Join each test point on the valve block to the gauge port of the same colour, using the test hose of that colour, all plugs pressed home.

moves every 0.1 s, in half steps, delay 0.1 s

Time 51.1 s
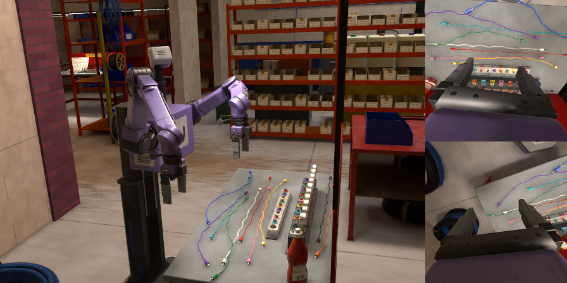C517 R459661595500600500542500591076e427564660 L523652682500600500541500591067e521594766

R516514507498488504466e535506512 L517514521504472494473
R523516509496486504500 L522518527503464492500
R525520510496484506500 L524520530505458492500
R527522510496482506500 L524522532505454492500
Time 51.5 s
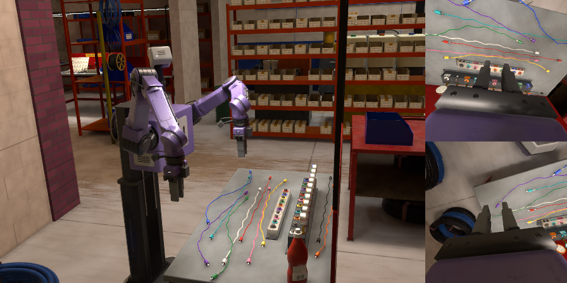C517 R461663596498600499537501593027e431564662 L525654684503600502529497596027e521593767

R525524512496482506500 L524522534505452490500
R527524510496480506500 L526524534503450490500
R527522512496482506500 L526524534501450488500
R527522512496480506500 L524524534501452490500
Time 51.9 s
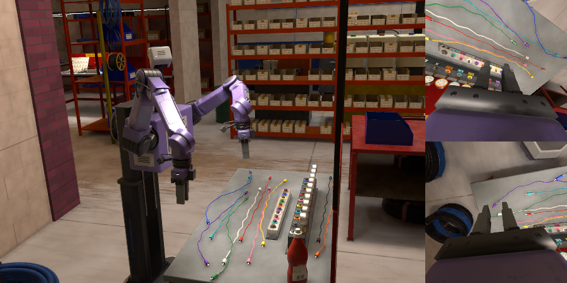C517 R466667598494600496526505597027e436566662 L530658691508599507498494600027e522593771

R527522510496482506500 L524522534501452488500
R527522510496480506500 L524522534501452488500
R527522510496482506500 L524522532501452488500
R527522510496480506500 L526522532501452488500
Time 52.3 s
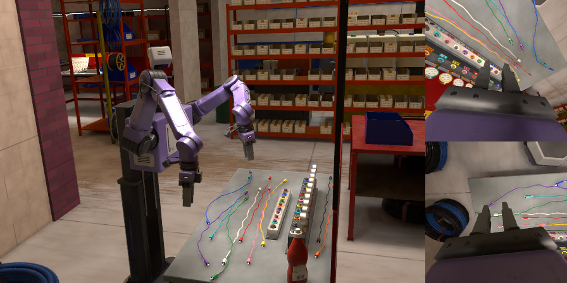C517 R470671600491599493515508599027e440567662 L534662696512599510470494595027e523593774

R527522510497482508500 L524522532499452488500
R527522510496482506500 L524524534499452488500
R527522510496482506500 L524524534499452488500
R527520510496480506500 L524522534499452488500
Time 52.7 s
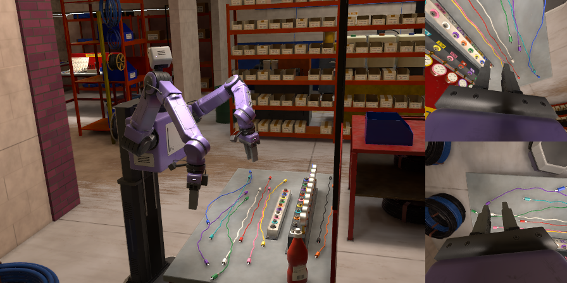C517 R475675602488599490504510599027e445569663 L538666702516598514445497583027e525594776

R529520510498480506500 L524522532497452488500
R529520510498480506500 L524522532497452486500
R529520510496482506500 L524522532497452486500
R529520508496482506500 L524522534497452486500
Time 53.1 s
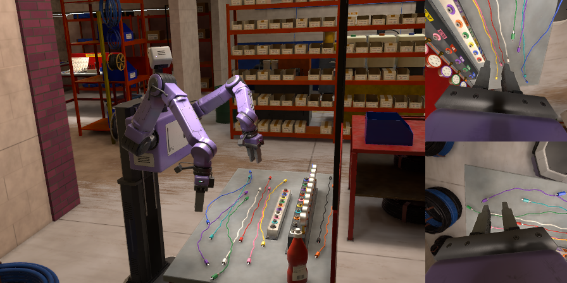C517 R479678603485598488493511599027e448571663 L542669707518597517426502567027e525595778

R531520508496482506500 L524522534497452486500
R531520508496480506500 L524522534495452486500
R531520508496480506500 L524522534495452484500
R531518508496480506500 L524522532495452484500
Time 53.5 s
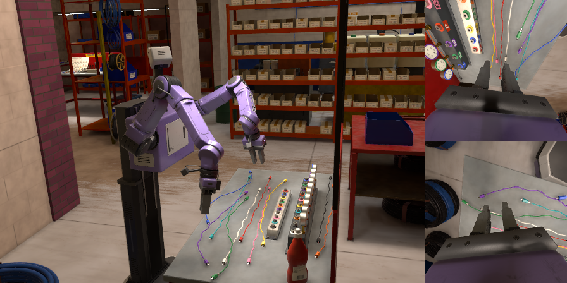C517 R484681605483597484482513598027e452574663 L546673712521596520411510544027e527596781

R531518508496482506500 L524522532495452484500
R531518508496482506500 L524520534495452484500
R532516506496482506500 L524520534495454484500
R532516506496480506500 L524520534495454484500
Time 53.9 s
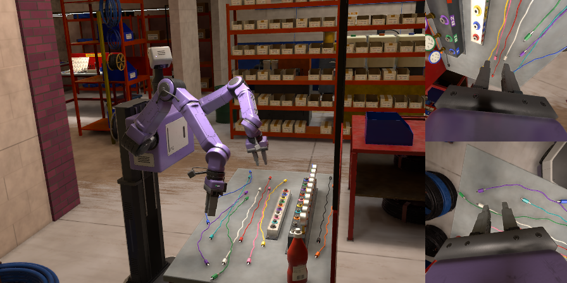C517 R489685606481596480470514594027e457577665 L550677718523594524403520514027e528597784

R532516506496480506500 L524520534493454484500
R533516508496480506500 L524520534493454484500
R532516506496482506500 L524520534493454482500
R532514506496482506500 L526520534493454482500
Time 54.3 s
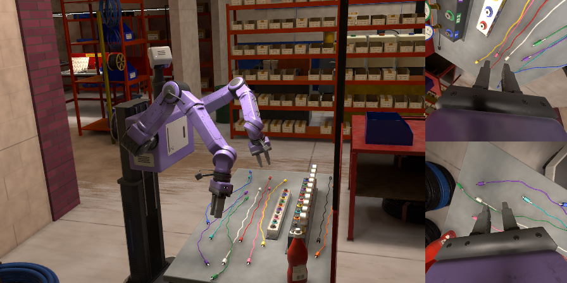C517 R494687607480595476460514591027e460580665 L554680723525593527404528491027e529599786

R532514506497482508500 L526518534493454480500
R534514506496480506500 L526518532491454481500
R534514504496480506500 L524518534491454481500
R534514504496480506500 L524518534491456481500
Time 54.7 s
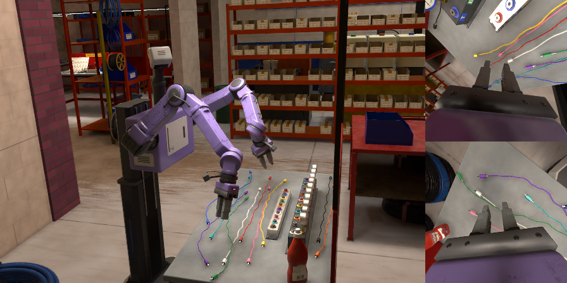C517 R500690608479594472449514585027e465584667 L559684730527592530416538462027e530601790

R534512504496482506500 L524518536491456481500
R534512504496482506500 L526518534491456481500
R536512504496482506500 L526518534491456481500
R536512504496480506500 L526516534491454481500
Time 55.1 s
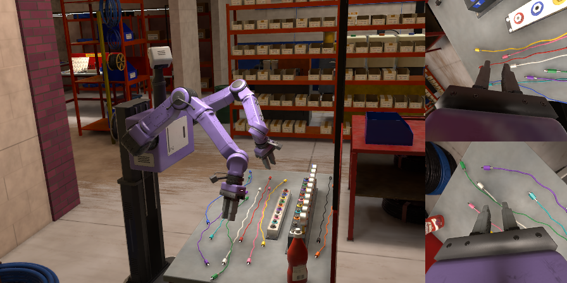C517 R506692609479592468440514579027e468588667 L563687736529590532433543440027e531603793

R536512504496480506500 L524516536491454479500
R534512502496480506500 L524516536491454479500
R534512502496482506500 L524516536491456479500
R534512502496482506500 L524516534491456481500
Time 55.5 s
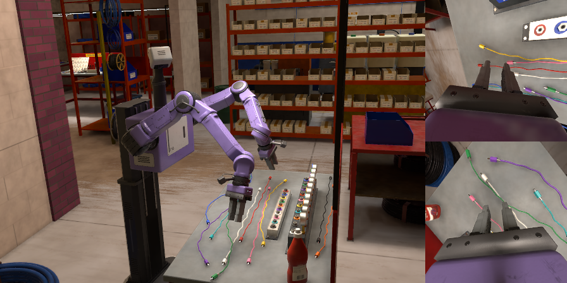C517 R511694609479591464432513572027e471590668 L567689741531589535453546424027e532604795

R536510504496482506500 L526516534491456479500
R536512504498480506500 L526516536491456479500
R536512504496480506500e511522489 L526516536490458477500
R536512502496480506500 L524516536490458477500
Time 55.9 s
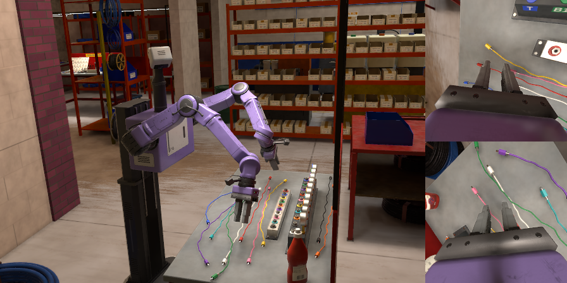C517 R518696610480589460423511563027e474595668 L571692747532586538483545412027e533607799

R536512502496482506500 L524516534490456477500
R536514502496482506500 L524516534490456477500
R534514504496482506500 L524518534490456477500
R534516504496480506500e514528493 L526518536490458477500
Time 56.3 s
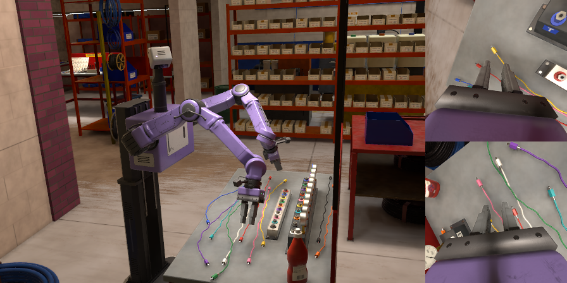C517 R524698610481588456416509554027e476600667 L575695753534584542512540409027e533610801

R534516502496480506500e509526485 L524520534490458477500
R534518502496480506500 L524520534490458475500
R534518500496482506500 L524520532490458475500
R532520500496482506500 L522522533490460475500
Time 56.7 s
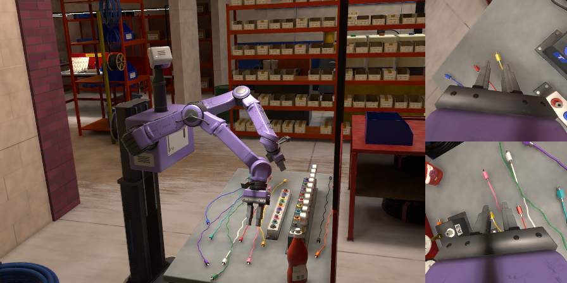C517 R529700610482586452411507545027e477603665 L579698758534582545535533413027e534612802

R532520500496480506500 L522524533490460473500
R528524500496480506500 L520528529488462473500
R526526498498482506500 L520530525488462473500
R520528497498484506500 L513532517488466475500
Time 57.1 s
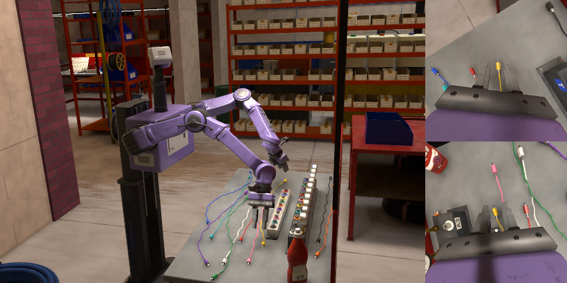C517 R534704610484584449407504535027e479609665 L583702764536580549559521422027e534616804

R516528497498486504500 L509534511488470477500
R510526497498486504500 L504532506491476479500
R508522497498488502500 L502526504493480482500
R506516498498492502500 L500520502495486488500
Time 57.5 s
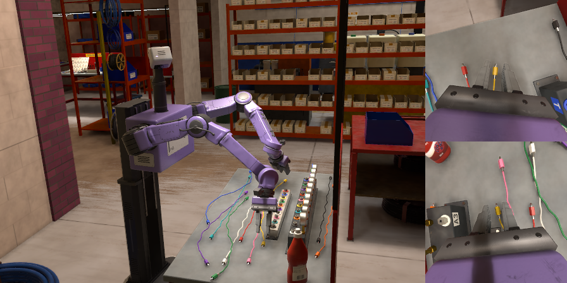C517 R537709610486583447403501526027e481615664 L585708766538577551576505435027e535621804

R504512498498494502500 L500512500495490492500
L500508500498494494500
L500504500
hold
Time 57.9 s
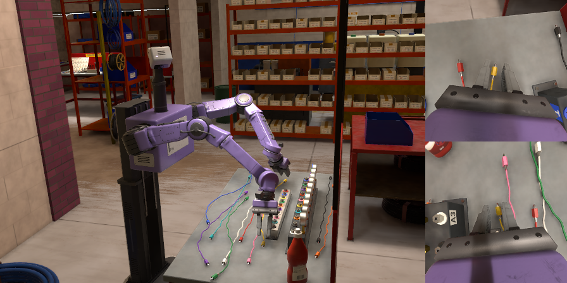C517 R538711609487583445403500523027e481616664 L585710766539577551579500439027e536623803

hold
hold
R496510502494496500500 L498510498500502500500
R494520502488492501500e505506514 L498522498500504500500
R494534502484488503500e505516512 L498534498
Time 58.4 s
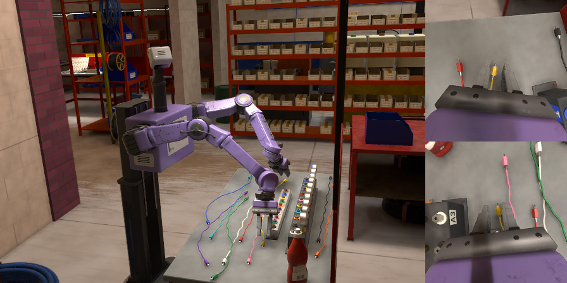C517 R538712610488582444402500522027e482617666 L585711766539576551579500439027e536623803

R498536498484488503500e506526504 L498540500500506502500
R500538500e504528498 L500538500
R502532498494496500500e504528494 L500532500
R500520500e500514494 L500518500
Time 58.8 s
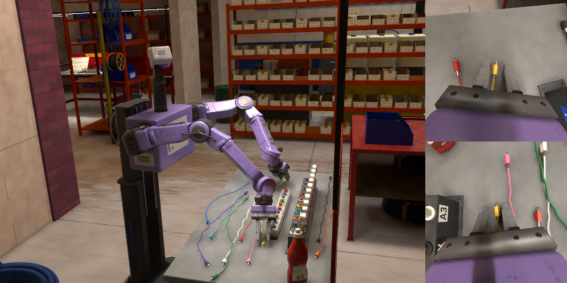C517 R537717610490577437401500516027e483621666 L585718766540577550578501437027e536627802

hold
L498504500
R498502500500500500473 L498504500500500500472
hold
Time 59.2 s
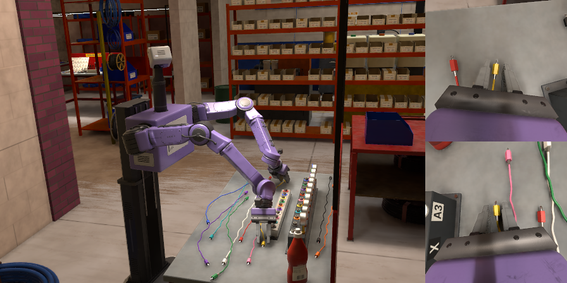C517 R537719610490577437401501516027e483622665 L585719766541577550578500437027e537627801

hold
L500504500
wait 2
R504498498 L500500500
R506494498 L500494500
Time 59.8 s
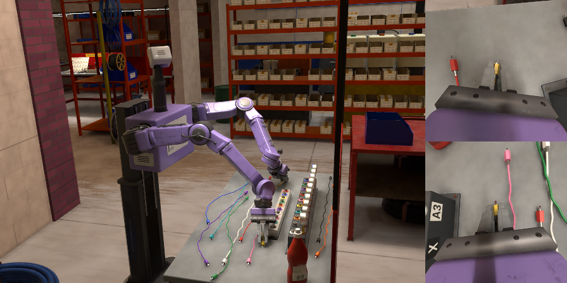C517 R537719610490577437401500516013e483622665 L585719766541576550577500437013e537627801

R508484497 L498486498
R508476499502500498500 L498476496500504502500
R508468501504502496500 L496468494502512502500
R510466503506506494500 L496462494504522504500
